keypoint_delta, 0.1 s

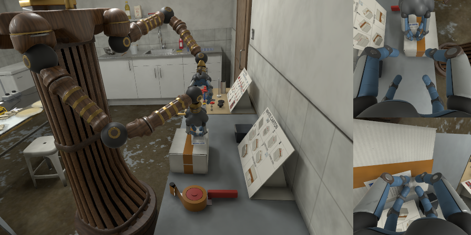R 73 636 1121, 6 93 37, 80 -26 53, 26, tips 0 -22 178, 25 0 179, 0 24 179, -24 2 178. L 114 514 1302, -9 76 -64, -78 -45 -43, 99, tips 0 60 179, 59 0 178, 0 -59 179, -59 0 179. Base. Camera 1544, -3 43 90, 100 7 0

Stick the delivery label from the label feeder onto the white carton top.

R500505501497500497505498502t500495502i500500500m500500500r499499500 L501501500496497498503502502t500500500i500500500m500500500r500500500 B500500500
